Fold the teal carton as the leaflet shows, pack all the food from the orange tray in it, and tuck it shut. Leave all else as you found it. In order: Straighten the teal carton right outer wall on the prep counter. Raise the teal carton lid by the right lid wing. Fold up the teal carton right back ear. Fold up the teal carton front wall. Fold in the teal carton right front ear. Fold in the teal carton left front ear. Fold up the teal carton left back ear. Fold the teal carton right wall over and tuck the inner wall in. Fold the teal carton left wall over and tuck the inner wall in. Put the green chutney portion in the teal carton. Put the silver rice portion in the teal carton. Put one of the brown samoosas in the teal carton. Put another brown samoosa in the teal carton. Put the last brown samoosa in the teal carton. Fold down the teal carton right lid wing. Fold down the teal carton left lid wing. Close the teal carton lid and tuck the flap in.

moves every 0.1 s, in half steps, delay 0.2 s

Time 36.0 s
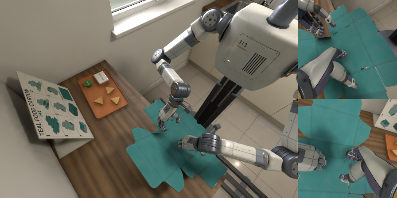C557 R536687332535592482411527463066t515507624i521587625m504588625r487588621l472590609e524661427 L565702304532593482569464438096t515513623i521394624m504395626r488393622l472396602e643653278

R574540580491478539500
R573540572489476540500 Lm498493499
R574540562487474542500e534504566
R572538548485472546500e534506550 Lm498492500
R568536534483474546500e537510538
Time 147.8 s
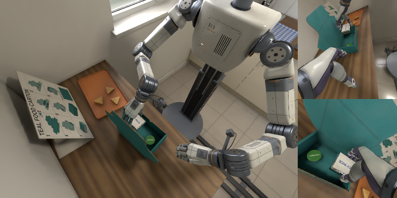C557 R489683333500600500432500427069t515506625i521590626m504590625r487590621l472587610e496654432 L555677293506598516595500469096t515512623i521395624m504394625r488393622l473397603e647649305

R498498504
hold
hold
hold
hold
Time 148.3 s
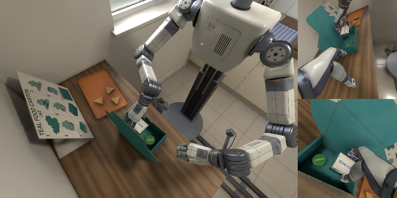C557 R491683330500600499432499427069t515506625i521590626m504590625r487590621l472587610e497655429 L555677293506598516595500469096t515512623i521395624m504394625r488393622l473397603e647649305

hold
hold
R500536498e502504504
R499572494
R500592496
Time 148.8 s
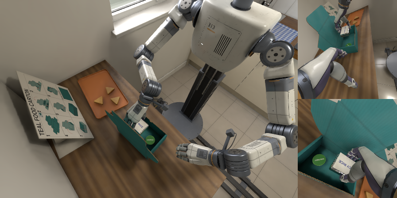C557 R491683330500600499432499427069t515506625i521590626m504590625r487590621l472587610e497655429 L555677293506598516595500469096t515512623i521395624m504394625r488393622l473397603e647649305

R502580498500498500500
R502562500
R502540500
R500520500
hold
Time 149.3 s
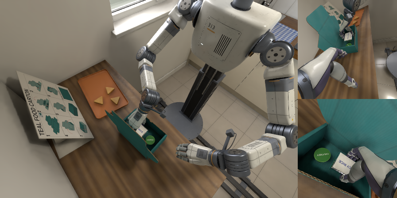C557 R491701329500600500433500426069t515506625i521590626m504590625r487590621l472587610e501659430 L555677293506598516595500469096t515512623i521395624m504394625r488393622l473397603e647649305

R500500500
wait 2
Rt501511500i499494500
Rt500505500i500497500m500499500r500499500
Rt500499500i500501500m500501500r500501500
Rt500498500i500502500m500503500r500503500l500502499
Rt500496500i500504500m500504500r500505500l500504499
Rt500488500i500511500m500510500r500510500l500511496
Ri500507500m500507500r500508500l500510496
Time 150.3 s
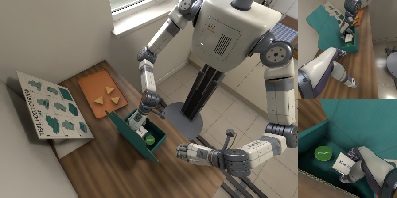C557 R491704329500600500433499426073t515504624i521592626m504592625r487592621l472588609e502660431 L555677293506598516595500469096t515512623i521395624m504394625r488393622l473397603e647649305

Rt500494500i500503500l500507497
hold
hold
R500498500
R500480500
R500454500
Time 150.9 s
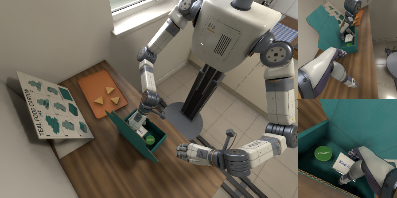C557 R491704329500600500433499426092t514493625i521600626m504600625r487601622l472600605e502660431 L555677293506598516595500469096t515512623i521395624m504394625r488393622l473397603e647649305

R499424510e474480501
R499404526500498500500
R480408553500490500500
R455432580502476500500
R430462603502464500500
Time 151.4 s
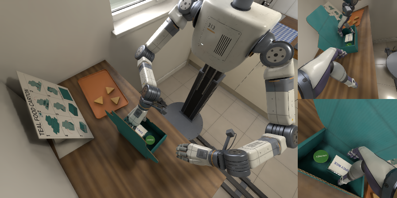C557 R491693330499600499433499426092t514493625i521600626m504600625r487601622l472600605e497656431 L555677293506598517595500469096t515512623i521395624m504394625r488393622l473397603e647649305

R419482612502456500500
R416496610500452500500
R416502607500446500500
R424506593500442498500
R431508581502440498500
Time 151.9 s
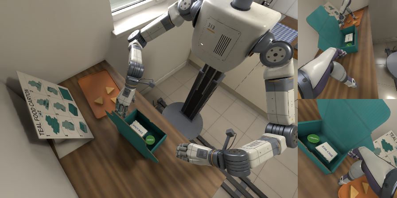C557 R476681354499600500457500410092t514493625i521600626m504600625r487601622l472600605e486647458 L555677293506598517595500469096t515512623i521395624m504394625r488393622l473397603e647649305

R439512566502440500500
R444514559500438500500
R451528550500442500500
R461548543500452500500
R475548529500468500500
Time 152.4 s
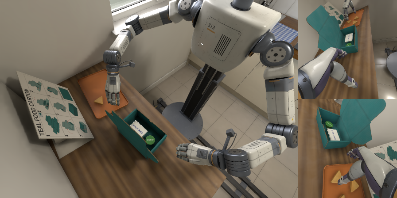C557 R461683372499600500501500400092t514493625i521600626m504600625r487601622l472600605e482635475 L555677293506598517595500469096t515512623i521395624m504394625r488393622l473397603e647649305

R489528513500484500500
hold
hold
R500500500
hold
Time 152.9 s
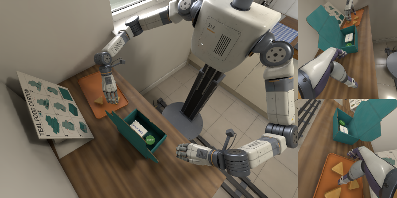C557 R454691380500600500531500405092t514493625i521600626m504600625r487601622l472600605e482636474 L555677293506598516595500469096t515512623i521395624m504394625r488393622l473397603e647649305

hold
R504538498t501506500i500495500m500493500r500493500l500494503
R510572497t501510500i500490500m500488500r500488500l500490504
R510584497t500510499i500491499m500489500r500489500
R504562498500500500500t500504499i500498499m500495500r500495500l500497501
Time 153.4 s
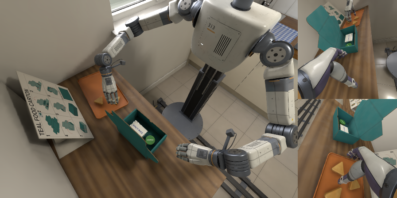C557 R454695380500600500531500405084t515497625i521596626m504596625r487597622l472596606e482637473 L555677293506598516595500469096t515512623i521395624m504394625r488393622l473397603e647649305

R500534500t500503500i500497500m500498500r500498500l500499500
Rt500507500i500496500m500497499
Rt500502500i500497500m500499500
R500500500t500507500i500498500m500498500
Rt500498500i500501500m500501500l501499501
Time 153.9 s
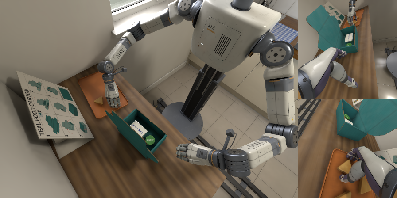C557 R455706380500600500531500405064t515508624i521587626m504586625r487588622l472590609e485642471 L555677293506598516595500469096t515512623i521395624m504394625r488393622l473397603e647649305

Rt500502500i500498500m500498500r500498500l501497501
Rt500504500i500496500m500495500r500495500l500493500
Rr500495500l500496500
Rt500504500i500495500m500495500r500495500l500497500
Rt500504500i500495500m500495500r500495500l500495500
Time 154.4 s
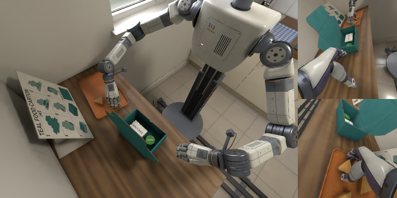C557 R455706380500600500530500405057t515512624i521584625m504583625r487585622l473584609e485642471 L555677293506598517595500469096t515512623i521395624m504394625r488393622l473397603e647649305

Ri500495500m500495500r500495500l500496500
Rt500499500i500495500m500501500r500495500l500496500
Ri500495500m500501500r500495500l500496500
Ri500495500r500495500l500496500
Ri500495500r500495500l500496500
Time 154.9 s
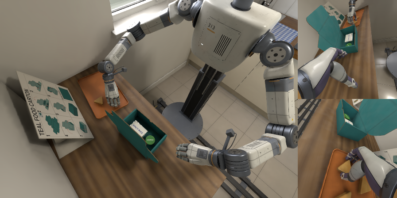C557 R455706379500600500531500405050t515513625i521576626m504580626r488577622l473579609e485642471 L555677293506598516595500469096t515512623i521395624m504394625r488393622l473397603e647649305

Ri500494500r500495500l500496500
Ri500494500r500495500l500496500
Ri500494500r500495500l500495500
Ri500494500r500495500l500495500
Ri500494500r500495500l500495500
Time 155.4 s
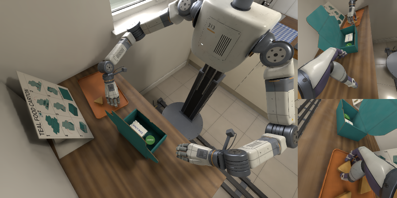C557 R455706380500600500530500405047t515512625i521568626m504581626r488569622l473572609e485642471 L555677293506598516595500469096t515512623i521395624m504394625r488393622l473397603e647649305

Ri500493500r500495500l500495500
Ri500493500r500495500l500495500
Rr500495500l500495500
Rt500508500i500498499m500498500r500503500l500502500
Rt500513499i500498498
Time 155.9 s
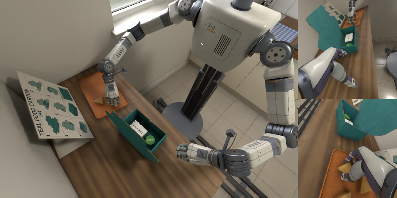C557 R455706380500600500530500405044t515511625i521560626m504581626r487562622l472564609e485642471 L555677293506598516595500469096t515512623i521395624m504394625r488393622l473397603e647649305

Rt500512499
Rt500510499i499493498m500496499r500497499l500499500
Rt500508499r500495499
hold
hold
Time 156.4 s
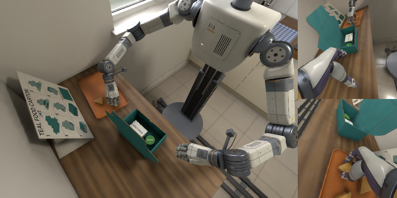C557 R455706380500600500530500405039t515516624i521560626m504579625r487564622l472565609e485642471 L555677293506598516595500469096t515512623i521395624m504394625r488393622l473397603e647649305

hold
R500476500e493486505
R500448500e487474512
R502412498500502500500e482462518
R509396491500508500500
R525402471500526500500
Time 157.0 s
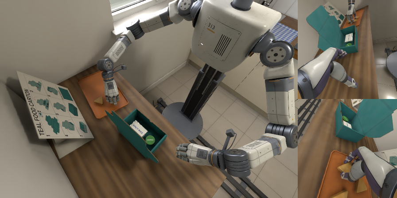C557 R455699379500600500530500405039t515515624i521559626m504578625r487562621l472564609e484640472 L555677293506598516595500469096t515512623i521395624m504394625r488393622l473397603e647649305

R544426448500546498500
R564460428500558498500
R573480415500560500500
R583494402500554500500
R585498397500546498500
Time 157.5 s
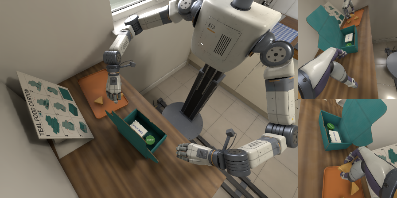C557 R464681369500600500499500400039t515515624i521559626m504578625r487562621l472564609e481635473 L555677293506598516595500469096t515512623i521395624m504394625r488393622l473397603e647649305

R586502395500534498500
R583504398498526500500
R583506400500522502500
R585506399500520500500
R585504399500520500500
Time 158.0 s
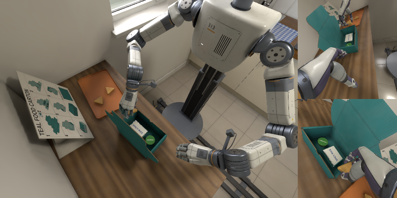C557 R485681344500600500468500405039t515515624i521559626m504578625r487562621l472564609e485646451 L555677293506598516595500469096t515512623i521395624m504394625r488393622l473397603e647649305

R585504397500520500500
R585504397500520502500e557508385
R580504406500518502500e556500395
R551502440498512500500
R523500475
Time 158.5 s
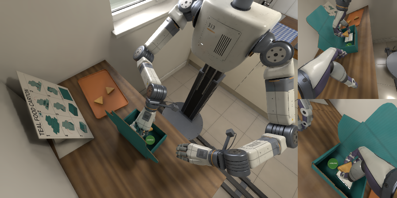C557 R505683319500600501452501412039t515515624i521559626m504578625r487562621l472564609e497652422 L555677293506598516595500469096t515512623i521395624m504394625r488393622l473397603e647649305

R500502500
hold
hold
hold
hold
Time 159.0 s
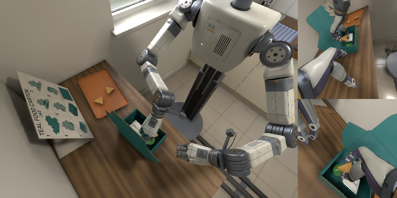C557 R510683313500600500449500414039t515515624i521559626m504578625r487562621l472564609e502652414 L555677293506598516595500469096t515512623i521395624m504394625r488393622l473397603e647649305

hold
R500500500
hold
hold
hold
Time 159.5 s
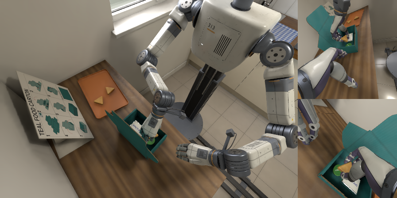C557 R510683313500600500449500414039t515515624i521559626m504578625r487562621l472564609e502652414 L555677293506598516595500469096t515512623i521395624m504394625r488393622l473397603e647649305

Rt499510499m500499500r501499500
R500500500
hold
hold
R498530504
R499558506
